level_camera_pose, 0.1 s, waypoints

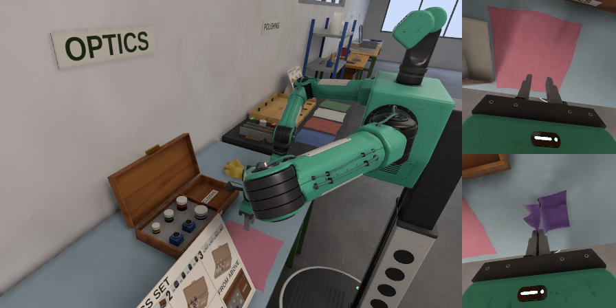R 247 689 1069, -2 100 0, 47 1 88, 2. L 111 709 767, 1 100 1, 46 -1 89, 30. Base. Camera 829, 3 48 88, 100 -6 0
R562672517498600500547501588002 L528677442501600501546499589030 B500500500

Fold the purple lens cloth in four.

R567662527499600501546500589000
